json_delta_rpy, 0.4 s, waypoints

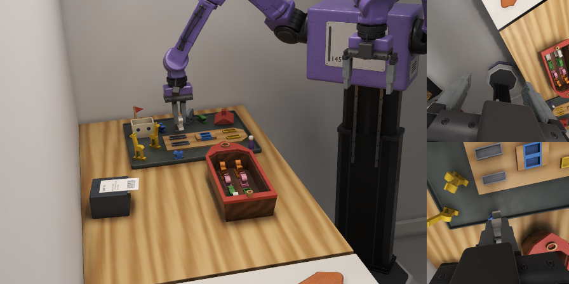R 366 -531 964, 0 0 -100, -65 76 0, 15. L 586 175 1246, 0 0 -100, 0 -100 0, 94. Base. Camera 1987 565 1739, -79 -47 -41, -49 87 -4

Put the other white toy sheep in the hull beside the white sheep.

{"right": {"position": {"x": 85.2, "y": 76.4, "z": 1.5}, "rotation": {"roll": -0.1, "pitch": -0.2, "yaw": 44.0}, "grip": 0.00}, "left": {"position": {"x": -0.3, "y": 0.2, "z": 0.1}}, "base": {"forward": 0.1, "left": 0.0, "turn_left": 0.0}}
